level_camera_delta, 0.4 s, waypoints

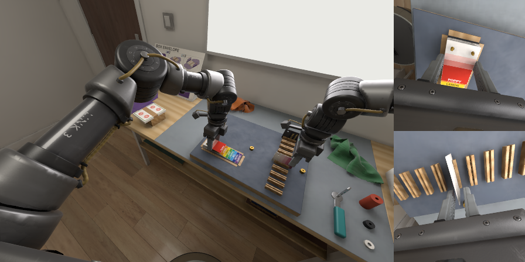R 370 481 336, -1 100 0, 56 1 83, 18. L 74 496 444, 0 100 0, 55 0 83, 57. Base. Camera 1351, 0 69 72, 100 0 0

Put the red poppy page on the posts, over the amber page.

R500507499501500500500 L500504500500500500496 B500500500
